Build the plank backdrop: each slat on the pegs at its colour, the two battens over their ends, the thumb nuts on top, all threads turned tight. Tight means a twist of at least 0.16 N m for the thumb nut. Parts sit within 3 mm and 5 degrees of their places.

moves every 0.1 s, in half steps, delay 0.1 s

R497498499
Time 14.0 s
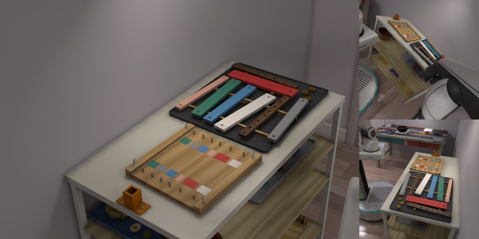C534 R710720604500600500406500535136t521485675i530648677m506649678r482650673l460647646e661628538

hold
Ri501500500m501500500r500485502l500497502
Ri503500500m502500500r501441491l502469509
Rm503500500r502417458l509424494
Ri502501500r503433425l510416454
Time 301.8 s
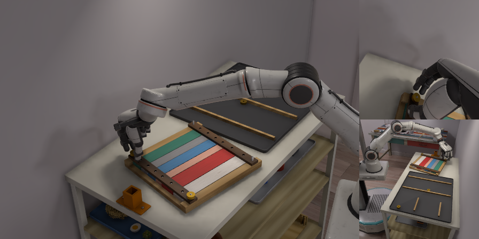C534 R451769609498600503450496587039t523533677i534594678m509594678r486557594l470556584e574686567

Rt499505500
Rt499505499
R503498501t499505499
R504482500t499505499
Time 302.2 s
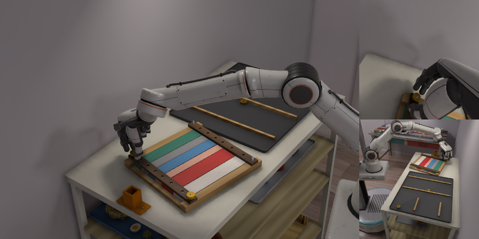C534 R451769608498600503450496587034t522538677i534594678m509594678r486557594l469555585e574686567

R509464494
R525458472t500500501
R544468450t500499500
R557480434498500501500
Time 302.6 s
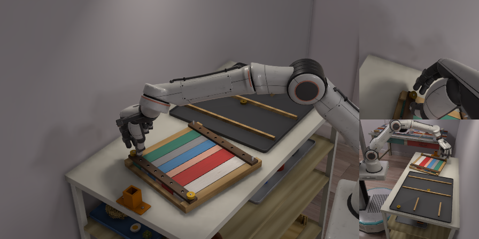C534 R454763604498600503450496587032t521541677i534594678m509594678r486557594l469555585e577683566

R564492429497500499500t500499500
R567498427
R569498425498502496500
R565498426
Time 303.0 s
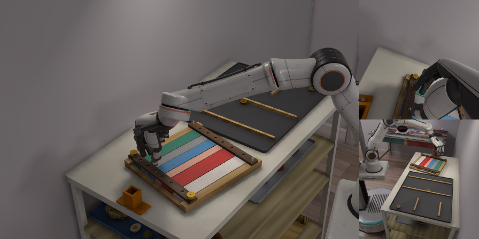C534 R468761588497600503451496587033t521540677i534594678m509594678r486557594l469555585e590672560

R565500426497500497500
R567500425
R567498427
R564500429497500497500
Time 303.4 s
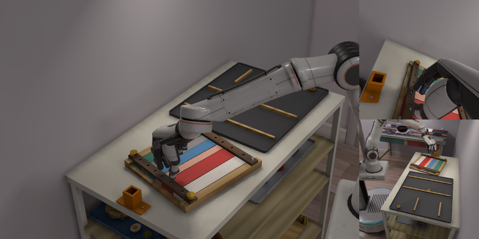C534 R482761572498600502451497587033t521540677i534594678m509594678r486557594l469555585e601666555

R561502432496500495500
R554506441
R543510452
R528518469
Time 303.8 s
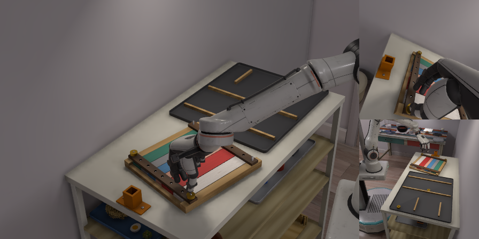C534 R495762556499600501451499587033t521540677i534594678m509594678r486557594l469555585e612662552

R515520485
R507514495
hold
hold
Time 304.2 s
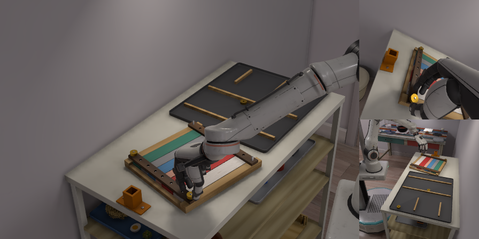C534 R497765554500600501451499587033t521540677i534594678m509594678r486557594l469555585e612662552

hold
R503506501503500501500
R502514499505500502500
R502514499
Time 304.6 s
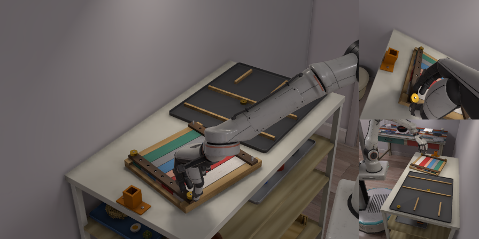C534 R497767554500600502451498587033t521540677i534594678m509594678r486557594l469555585e611662551

R501510502
hold
hold
hold
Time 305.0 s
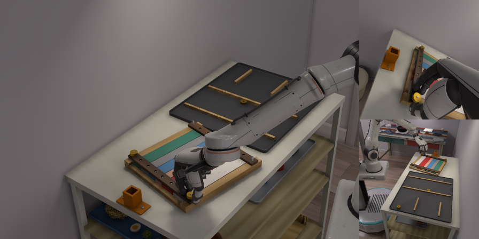C534 R497769554499600503451497587033t521540677i534594678m509594678r486557594l469555585e610663551

Rt500506500i500496500m500495500
hold
Rt500505500i500496500m500495500
Rt500505500i500496500m500495500
Rt500505500i500496500m500495500
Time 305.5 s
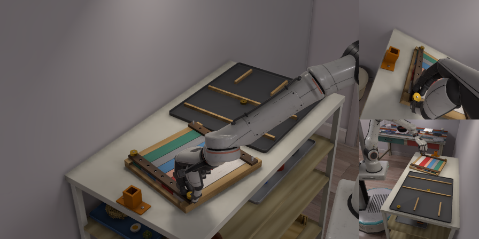C534 R497769554499600503451497587022t521546677i534589678m509588678r486557594l469555585e610663551

Rt500500499i500496500m500501500
R503500501t500499499i500496500
Ri500496500m500501499
Rt500501500i499500500m500498500
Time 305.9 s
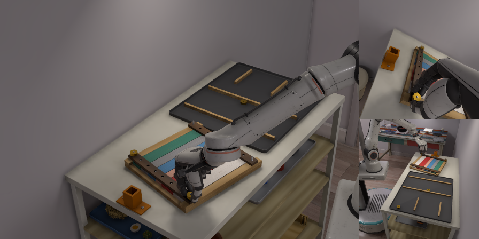C534 R497769554499600503451497587019t521546676i534584678m509589678r486557594l469555585e610663551

Rt501512497i499496498m499493498r500500498l501501498
Rt502518495i498492497m499490497r500500496l501501496
Rt502519494i499491497m500491496r500500496
Rt502521493i498490496m500490495r500500496l501501496
Rt502525491i498488495m500488494r500500496l501501496
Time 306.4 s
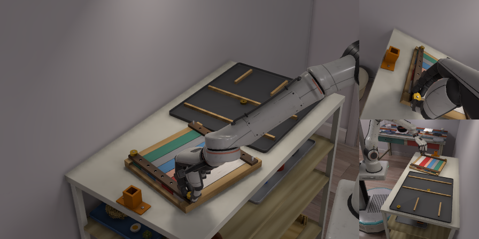C534 R497769554499600503451497587015t522549676i533583677m509586678r486557590l470556581e610663551

Ri498488496r500501496
Rt502526491m499488495r500501496l500501497
Ri497488496m499487495r500501496l500501497
Rt503530489i497486495m499486494r500501496l500501497
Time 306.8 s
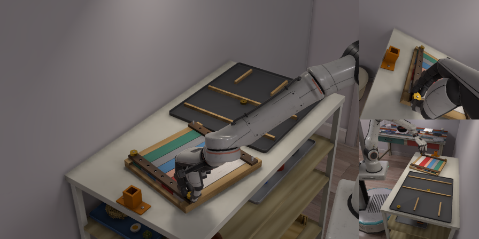C534 R497769554499600503451497587014t522549676i534583677m509586677r486558585l470557577e610663551

Rt503531488i497485494m500485493r499501497l500501497
Rr499501497
Rt503532487r499502498l500501498
R503496501t503535485i497483493m499483492
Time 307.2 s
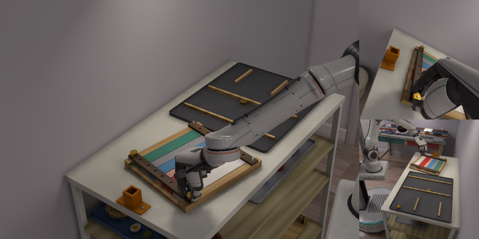C534 R497769554499600503451497587014t522549676i534583677m509586677r486559580l469559573e610663551

Rr500502499
R501496502
R501496502501504502500
R501496502501510502500
R501496502500518500500
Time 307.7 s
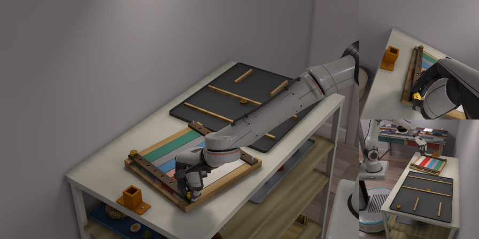C534 R497769554499600503453497588013t522550676i535582677m509586677r486561579l469560572e610663551

R501496502500528500500
R501496502500532500500
R501496502500534500500
R501496502500530500500
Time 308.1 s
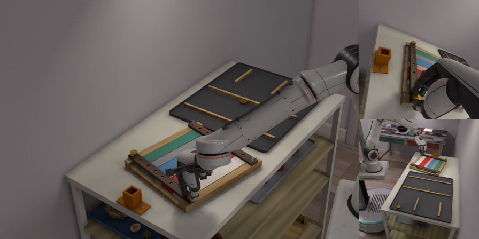C534 R497769554499600503473497596012t519551675i535582677m509586677r486561579l469560572e605665549

R503496501500524500500t508534486i495485494
R503496503500514500500
R503496503500506500500
Rt512534485m499481491
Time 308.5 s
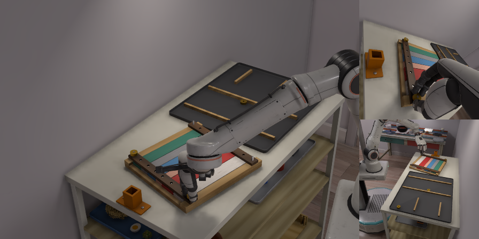C534 R497769554500600503487497599012t516551675i534581677m509587678r486561579l469560572e600667547

R505498502
hold
Rt506518494i498492497m499490496
R503504503t498497501i501501500m500501500
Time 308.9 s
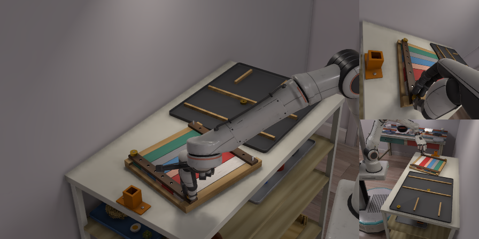C534 R497767554499600503487497599001t520559672i533578676m509585677r486561579l469560572e600667547

Rt496491503i501504501m500503500
Rt497490503i501505502m500504501
Rt497490502i500504501m500504501
Rt498489502i500504500m500503500
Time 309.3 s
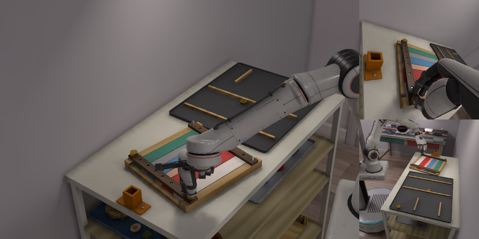C534 R497767554499600503487497599007t518557673i534582677m509588678r486561579l469560572e600667547

Rt499481503i500508500m500506500r500498505l501498504
Rt501478504i500508501m500503500l500498504
Rt503475505r500496506l501497508
Rt503485503i500503501r500498507l500499505
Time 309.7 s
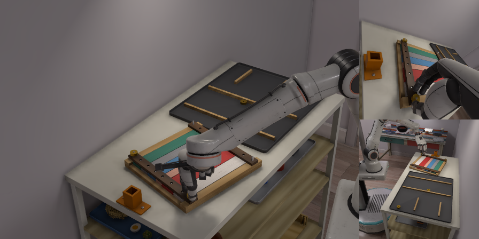C534 R497768554500600503487497599031t519540676i534591677m509593678r486559584l469557576e600667547

Rt502501500r500499506l500500504
Rt500507499r500501505l501500502
Rt500507499r500500503l501500502
Rt500504500r500500503l501500502
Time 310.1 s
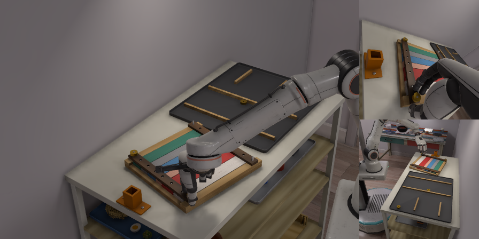C534 R497769554500600503487497599034t521537677i534593678m509593678r486557591l469556582e600668547

Rl500500502
R503488501l500499502
R503472501
R503454501
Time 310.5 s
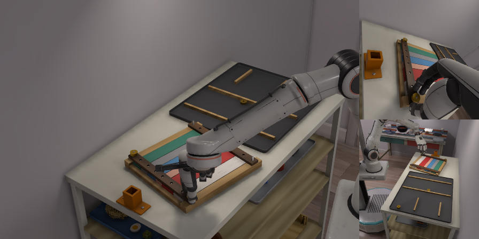C534 R497767554500600503487497599032t521540677i534593678m509593678r486557594l469556584e600667547

R503442501
R503444501
R503458501
R502474499
